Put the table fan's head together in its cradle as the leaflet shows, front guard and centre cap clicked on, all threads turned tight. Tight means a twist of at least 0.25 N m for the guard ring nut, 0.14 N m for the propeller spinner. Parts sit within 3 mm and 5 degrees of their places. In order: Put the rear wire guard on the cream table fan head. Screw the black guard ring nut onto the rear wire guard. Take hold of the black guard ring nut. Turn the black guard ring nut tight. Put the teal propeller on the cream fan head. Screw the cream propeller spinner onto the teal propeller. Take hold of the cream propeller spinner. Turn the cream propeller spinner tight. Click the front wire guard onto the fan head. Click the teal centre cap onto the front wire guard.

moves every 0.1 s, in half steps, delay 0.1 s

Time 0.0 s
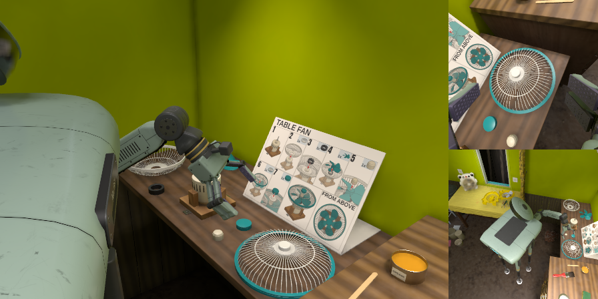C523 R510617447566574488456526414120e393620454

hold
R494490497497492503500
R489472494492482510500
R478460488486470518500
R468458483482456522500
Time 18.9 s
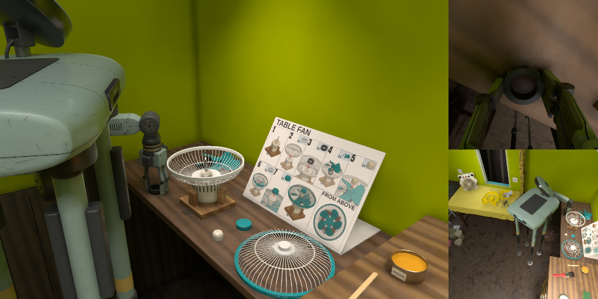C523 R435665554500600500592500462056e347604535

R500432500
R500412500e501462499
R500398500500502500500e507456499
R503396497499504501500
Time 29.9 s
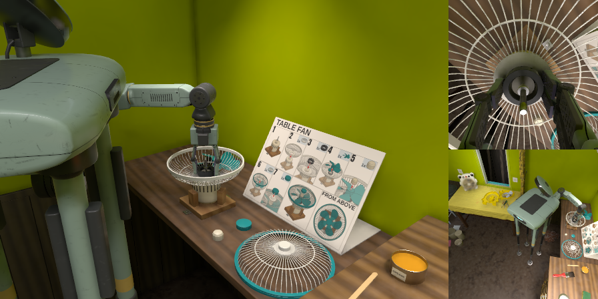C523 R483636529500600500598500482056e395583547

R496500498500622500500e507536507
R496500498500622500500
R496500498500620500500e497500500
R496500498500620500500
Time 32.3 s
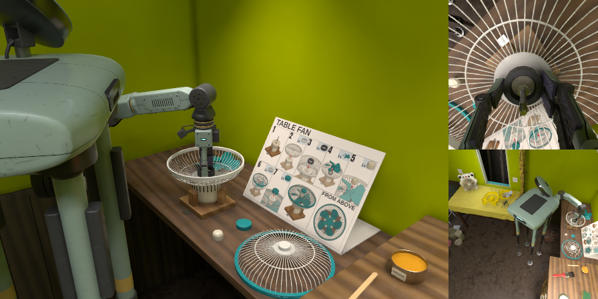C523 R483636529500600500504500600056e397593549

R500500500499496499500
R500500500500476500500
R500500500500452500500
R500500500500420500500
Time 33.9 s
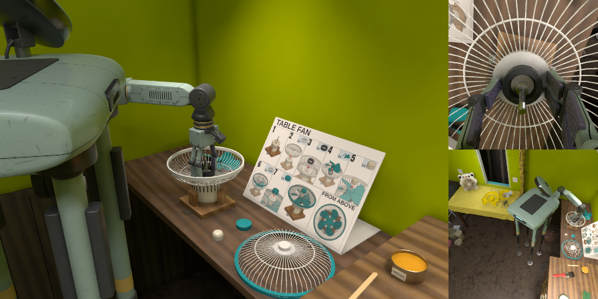C523 R483636529500600500442500419068e394575545

R500502500500380500500e500506503
R500498500500380500500e500502500
R500500500499378501500e500500500
R500500500499382501500e501504501
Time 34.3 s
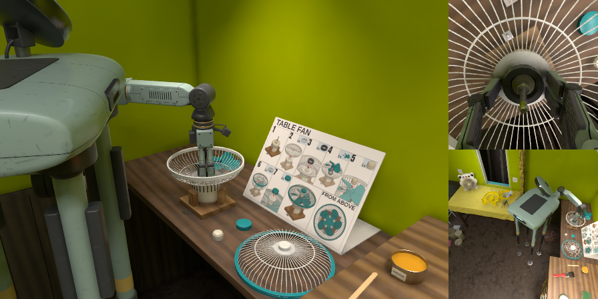C523 R483636529500600500525500403068e394576545

R500500500500382500500
R500500500500380500500e499504501
R500498500500380500500e500502500
R500502500500380500500e501512504
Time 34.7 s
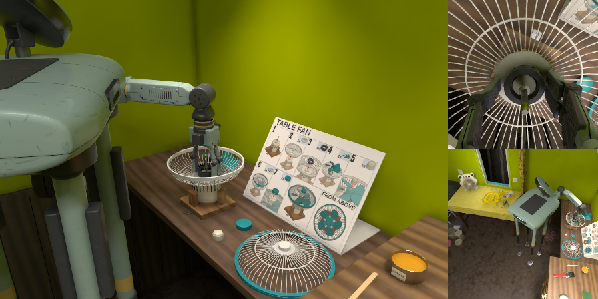C523 R483636529500600500591500458068e394576545

R500500500500382500500e500500500
R500500500499378501500e501496499
R500500500499384501500e500500500
R500500500500402500500
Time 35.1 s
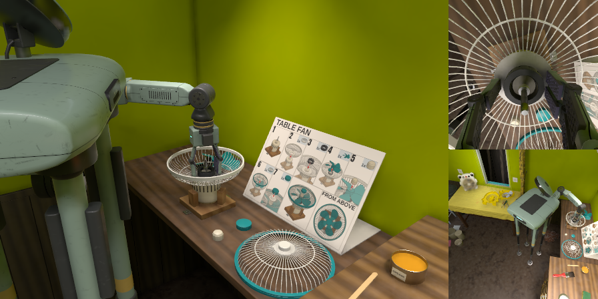C523 R483636529500600500590500544068e394576545

R500500500500426500500
R500500500500460500500
hold
hold
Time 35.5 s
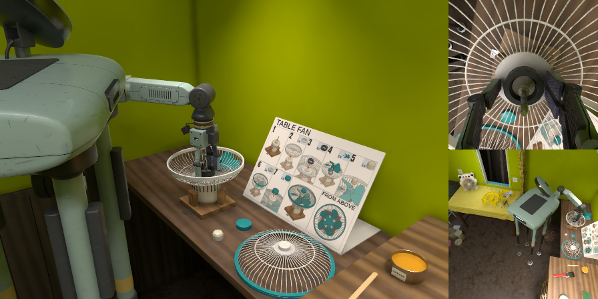C523 R483636529500600500553500585068e394574544

hold
R500498500499500501460
R499498501500500503460
R500500500501502501460
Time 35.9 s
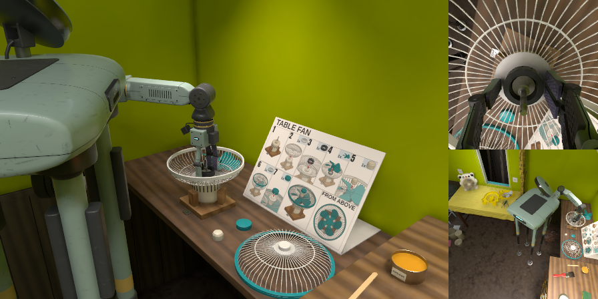C523 R483636529500600499552501585064e394573544

R500500500500506500460
R501500499500522500490e498516507
R500500500500546500490
R500502500500578500490
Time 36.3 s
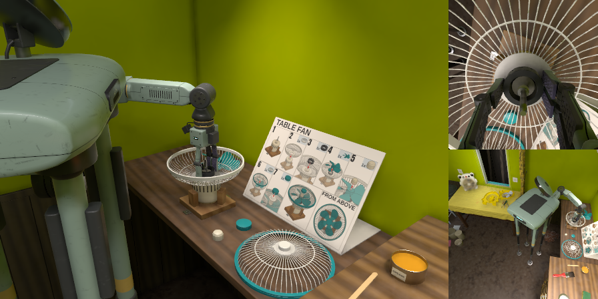C523 R483636529500600500562500579056e394575545

R501502499499606499500
R500502497499618499500
R500502497499622499500
R499502499500620500500e504538510
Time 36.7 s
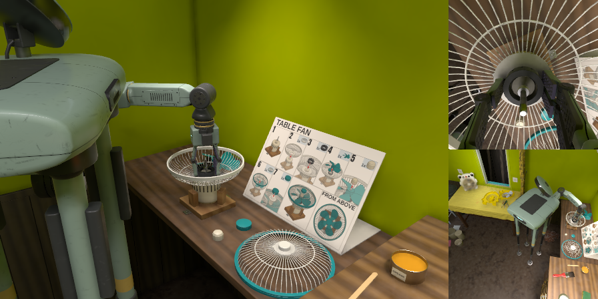C523 R483636529500600500599500513056e395581547

R497502497500618500500
R497502497497620500500
R497502497499622501500
R496502498499620501500e500512503
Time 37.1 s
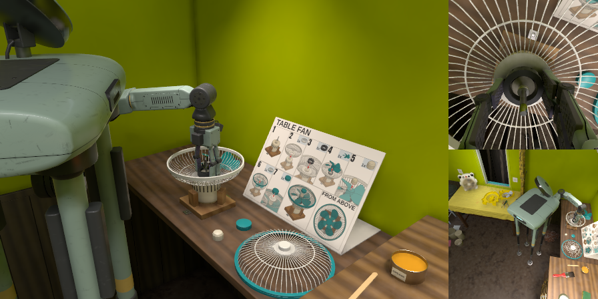C523 R484636529500600500573500432056e396588549

R496502498499620501500e496504501
R494502500499622501500
R494502500499620501500e497500500
R494502500499620501500e496490498
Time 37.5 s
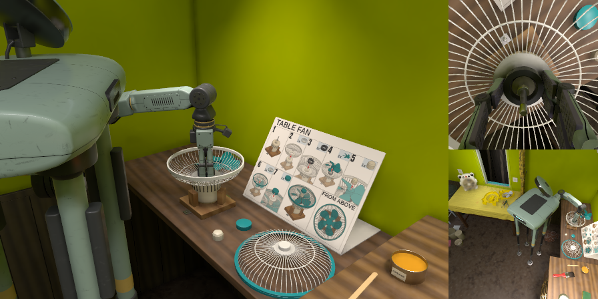C523 R484636529501600500493500400056e396590549

R494502500500620503500
R494502503500620503500e501506501
R494502503501620501500e499494499
R494502503500616500500
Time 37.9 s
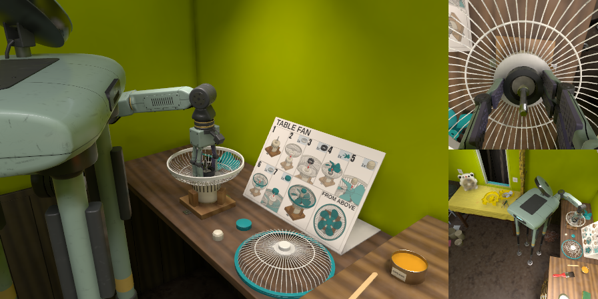C523 R484636529500600500418500443056e396590549

R496502504500618500500e500504500
R496502504501620501500e496490498
R497502503501620501500
R497502503500620500500e501510501
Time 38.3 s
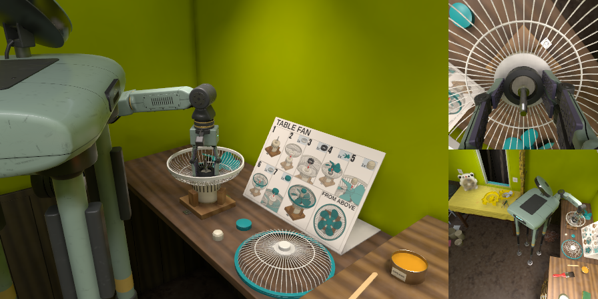C523 R483637529500600499404500527056e396590549

R498502504500620500500e496490498
R498502504500618500500
R498502504501618499500
R500502503500598500500
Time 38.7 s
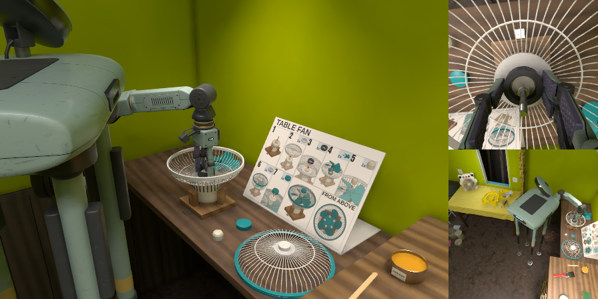C523 R483637529499600500459500591056e396590549

R500502503500576500500
R500502503500542500500
hold
hold
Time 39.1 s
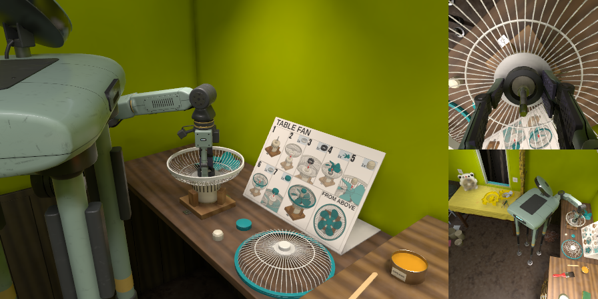C523 R483637529499600500504500600056e397593550

R501502501499500499512
R501502501500496497500
R500502503501476499500
R499502501500452500500
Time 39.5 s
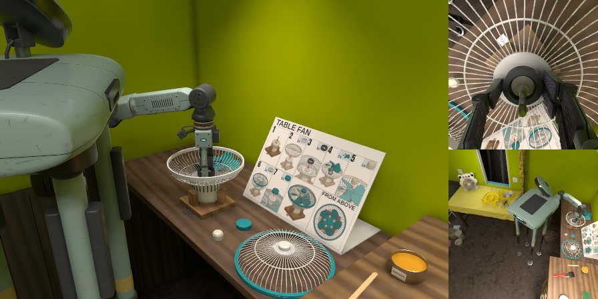C523 R483637529500600500502500600064e397593550

R500500500500420500500
R500500500500396500500
R500500500500384500500
R500500500499382499500
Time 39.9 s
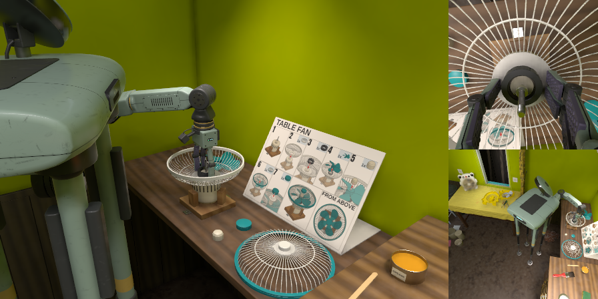C523 R483637529500600500442500581068e396590549

R500500500499382499500
R500500500499378499500
R500500500499380501500
R500498500500382500500
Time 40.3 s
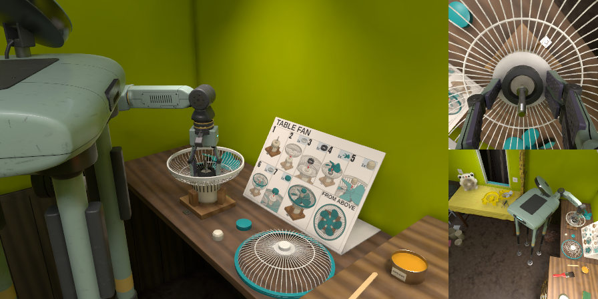C523 R483637529500600500400500507068e395583548

R500498500500378500500
R500500500500380500500e497482494
R500500500500380500500e499496499
R500500500499378499500e499498499
